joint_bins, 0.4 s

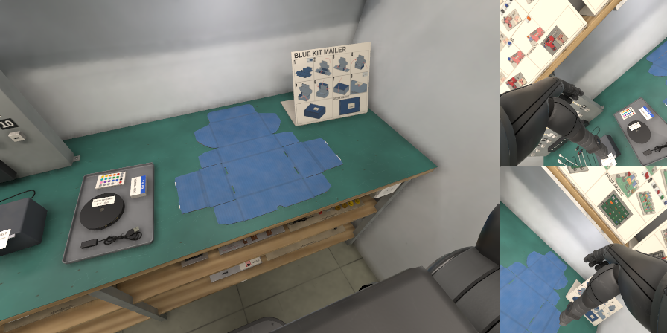R joints 157 37 -128 82 116 -75 30, 527 -231 1350, 1 -3 -100, 100 6 1, 81, tips 13 -10 103, 18 89 104, 3 90 105, -11 90 102, -24 88 86. L joints 161 40 -135 84 119 -74 29, 519 265 1344, 0 0 -100, -100 0 0, 81, tips 13 10 103, 18 -89 104, 3 -90 105, -11 -90 102, -24 -88 86. Torso joints 732. Base. Head -20 50. Camera 125 -26 1398, 60 -22 -77, -34 -94 0

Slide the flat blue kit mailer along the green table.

75 128 183 131 85 140 129 255 128 128 128 128 128 128 128 128 128 128 128 128 128 128 128 128 128 128 128 128 128 128 255 128 128 128 128 128 128 128 128 128 128 128 128 128 128 128 128 128 128 128 128 128
